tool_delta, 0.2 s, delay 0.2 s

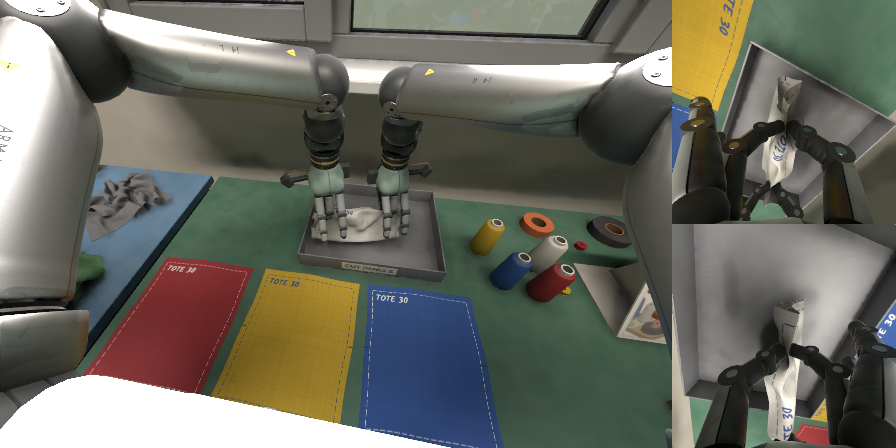R 128 465 462, 0 100 0, 22 0 -98, 0, tips 0 -7 144, 23 78 145, 0 11 145, -23 77 145. L -24 443 434, 0 100 0, -24 0 97, 0, tips 0 12 144, 23 -86 142, 0 -6 144, -23 -78 145. Base. Camera 1372, 0 75 66, 100 0 0

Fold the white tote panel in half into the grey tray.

R514528478499500517500t500520489i500500500m500470483r500501500 L488496488500500517500t500480490i500498499m500528482r500500500 B500500500
